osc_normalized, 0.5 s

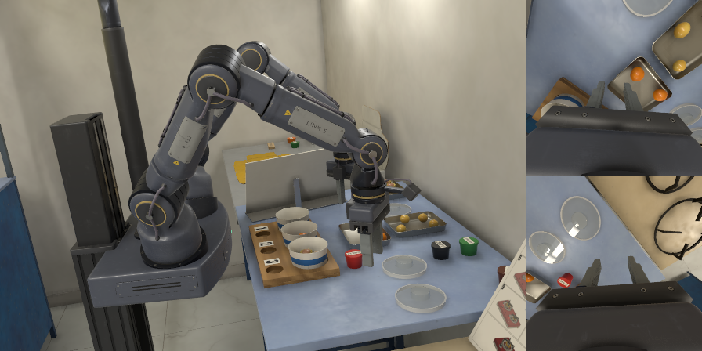R 502 -319 991, 1 0 -100, -50 -86 -1, 49. L 523 139 940, -1 0 -100, 72 -70 -1, 34. Base. Camera 329 -1271 1472, -3 96 -29, 99 0 -11

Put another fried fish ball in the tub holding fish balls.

[0.000, -0.002, -0.001, 0.000, 0.000, 0.000, 0.10, 0.534, -0.040, -0.072, -0.004, 0.003, 0.571, 0.36, 0.000, 0.000, 0.000]
